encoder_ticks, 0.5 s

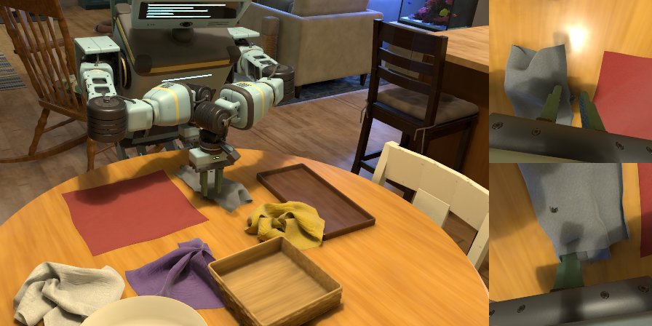R joints 122 17 -94 131 79 -91 114, 336 -29 19, 11 0 -99, -1 -100 0, 0. L joints 127 -6 -94 66 94 -86 71, 537 -93 43, 0 -1 -100, -1 -100 1, 30. Torso joints 290. Base. Camera 1532 -611 717, -75 47 -47, 51 86 5
3432,2245,982,3538,2948,1014,3347,0,3490,1984,975,2800,3118,1066,2857,30,290,0,0,2048

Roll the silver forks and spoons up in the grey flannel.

3455,2258,999,3586,2982,1006,3380,1,3490,1984,975,2799,3118,1066,2856,30,290,0,0,2048
